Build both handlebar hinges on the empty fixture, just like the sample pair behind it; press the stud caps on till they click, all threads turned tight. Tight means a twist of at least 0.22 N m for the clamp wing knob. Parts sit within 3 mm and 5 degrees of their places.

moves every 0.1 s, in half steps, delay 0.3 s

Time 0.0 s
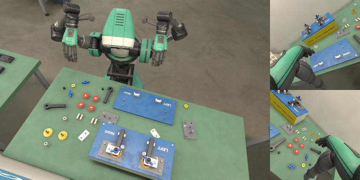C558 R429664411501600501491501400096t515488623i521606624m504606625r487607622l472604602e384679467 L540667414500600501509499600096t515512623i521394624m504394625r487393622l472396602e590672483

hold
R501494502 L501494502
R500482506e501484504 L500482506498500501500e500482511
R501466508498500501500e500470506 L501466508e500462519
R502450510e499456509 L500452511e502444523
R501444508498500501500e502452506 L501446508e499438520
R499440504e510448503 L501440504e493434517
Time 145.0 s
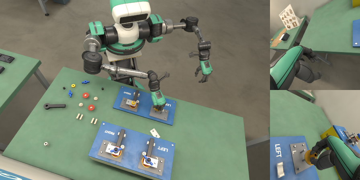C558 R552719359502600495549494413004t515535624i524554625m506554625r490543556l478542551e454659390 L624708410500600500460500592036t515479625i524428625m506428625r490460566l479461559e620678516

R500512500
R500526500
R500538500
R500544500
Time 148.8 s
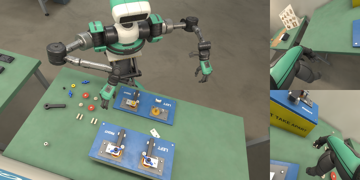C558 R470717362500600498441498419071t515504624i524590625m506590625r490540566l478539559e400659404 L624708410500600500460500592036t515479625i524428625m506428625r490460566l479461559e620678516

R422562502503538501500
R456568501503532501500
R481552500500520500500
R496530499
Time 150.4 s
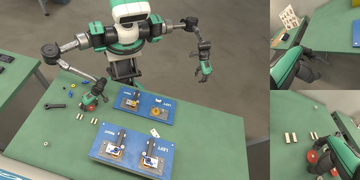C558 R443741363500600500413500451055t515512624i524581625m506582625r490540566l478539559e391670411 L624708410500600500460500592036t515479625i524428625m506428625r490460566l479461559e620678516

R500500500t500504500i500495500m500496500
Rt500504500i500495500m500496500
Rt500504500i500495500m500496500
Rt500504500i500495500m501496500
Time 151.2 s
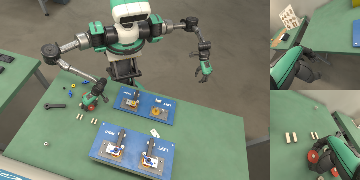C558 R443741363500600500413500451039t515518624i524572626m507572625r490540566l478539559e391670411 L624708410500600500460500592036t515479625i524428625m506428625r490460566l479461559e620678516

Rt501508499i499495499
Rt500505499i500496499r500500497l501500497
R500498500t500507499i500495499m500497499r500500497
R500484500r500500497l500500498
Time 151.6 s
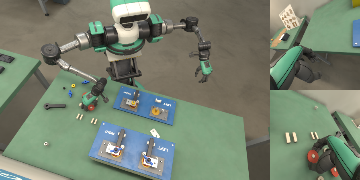C558 R443741363500600500413500451038t515519624i524572625m506572625r490540564l479539558e391670411 L624708410500600500460500592036t515479625i524428625m506428625r490460566l479461559e620678516

R504466501500498500500r500500497l500500498
R530452500500492500500t501508499r500500497l500500498
R561446499500486500500l500501498
R591450499501480502500r500501498l500501498
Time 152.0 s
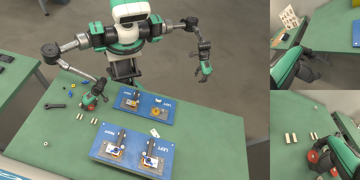C558 R443738363500600500413500451038t515519624i524571625m506572625r490540560l479539555e390670411 L624708410500600500460500592036t515479625i524428625m506428625r490460566l479461559e620678516

R607460497501478502500
R616468497500478500500e584464449
R618470496502478499500t501509499i499495499m500496499r499501499l500501499e590462455
R616470497502476499500t501510498i499494499
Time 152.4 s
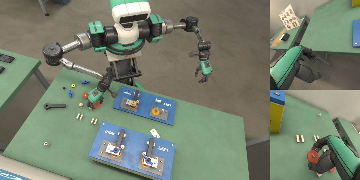C558 R460728362499600500420499440038t515519624i524571625m506572625r490541558l479540552e401664403 L624708410500600500460500592036t515479625i524428625m506428625r490460566l479461559e620678516

R616472498499476498500t501511498m500495499r500501499l500501499
R616472498499476498500t501512498i499493499r500501499
R618470496499478498500
R616470497500478500500
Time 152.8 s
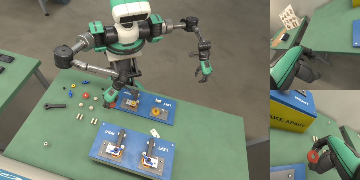C558 R485722361499600501431500428037t515519624i524571625m506572625r490542557l478542551e420657394 L624708410500600500460500592036t515479625i524428625m506428625r490460566l479461559e620678516

R616472497500478500500
R616472497499476498500
R616472497499476498500
R616472497499476498500
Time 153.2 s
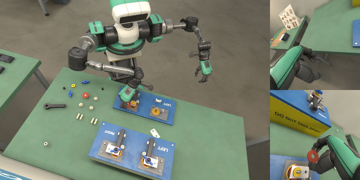C558 R509716360499600501443500418037t515519624i524571625m506572625r490542556l478542551e440655391 L624708410500600500460500592036t515479625i524428625m506428625r490460566l479461559e620678516

R616476497499478498500
R616488497499478498500
R611506494497478499500
R581534494497480499500
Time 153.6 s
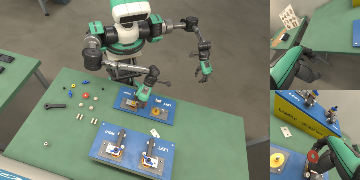C558 R534710359499600502458501409037t515519624i524571625m506572625r490542556l478542551e460654392 L624708410500600500460500592036t515479625i524428625m506428625r490460566l479461559e620678516

R547552496499484498500
R518546496
R503528497497496499500
R497512499
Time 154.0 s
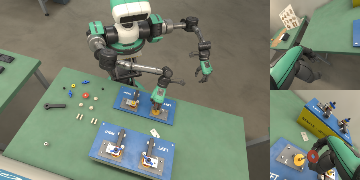C558 R552716359499600502471501404037t515519624i524571625m506572625r490542556l478542551e475659396 L625708410500600500460500592036t515479625i524428625m506428625r490460566l479461559e620678516

hold
hold
hold
R500502500499500496500
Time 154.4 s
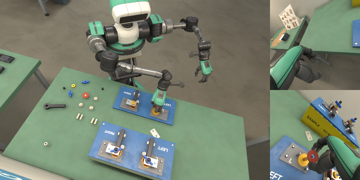C558 R552720358499600501473500404037t515519624i524571625m506572625r490542556l478542551e475661396 L624708410500600500460500592036t515479625i524428625m506428625r490460566l479461559e620678516

R500506500498500494500
R498514501500500494500
R498524501502500495500
R497534497504502492500
R495540498505500490500
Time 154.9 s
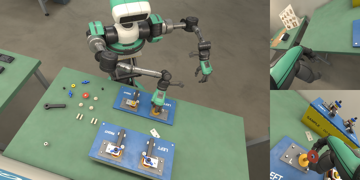C558 R552721358502600500473500404037t515519624i524571625m506572625r490542556l478542551e473661395 L624708410500600500460500592036t515479625i524428625m506428625r490460566l479461559e620678516

R496536499505500490500
R498528501505500492500
R498514501
hold
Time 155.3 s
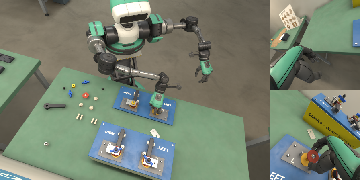C558 R552728358508600502473504404037t515519624i524571625m506572625r490542556l478542551e470665393 L624708410500600500460500592036t515479625i524428625m506428625r490460566l479461559e620678516

hold
hold
R500500500
R500502500498500501500
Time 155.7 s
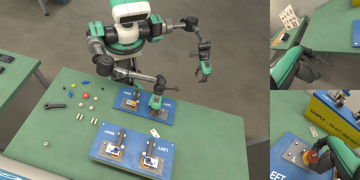C558 R552731358510599504473507404037t515519624i524571625m506572625r490542556l478542551e470666392 L624708410500600500460500592036t515479625i524428625m506428625r490460566l479461559e620678516

R500504500
R500504500
R500504500
R501504502
R503502501
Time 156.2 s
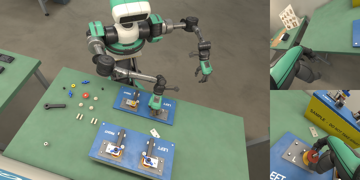C558 R552732358510599503473506404037t515519624i524571625m506572625r490542556l478542551e470666392 L624708410500600500460500592036t515479625i524428625m506428625r490460566l479461559e620678516

R503502503499500503500
R503502503498500505500
R503502503496500506500
R502502499496500506500t502511498r500501499
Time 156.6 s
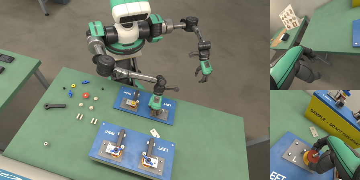C558 R552732358510599503473506404037t514520624i524571625m506572625r490542556l478542551e471666392 L624708410500600500460500592036t515479625i524428625m506428625r490460566l479461559e620678516

R500502500495500508500
R500504500495500508500
R501506502496500506500
R501508502498500505500
